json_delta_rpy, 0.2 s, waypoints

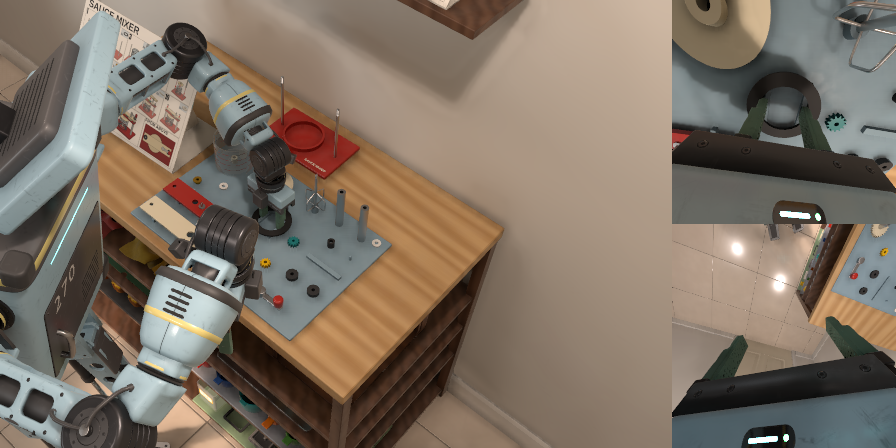R 418 -112 398, 0 1 -100, 0 100 1, 110. L 368 400 28, 0 0 -100, 83 -56 0, 45. Base. Camera 626 -758 1450, -6 63 -77, 99 15 5

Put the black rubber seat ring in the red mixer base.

{"left": {"position": {"x": 0.0, "y": 0.0, "z": 9.0}, "grip": 0.46}, "base": {"forward": 0.0, "left": -0.1, "turn_left": 0.0}}
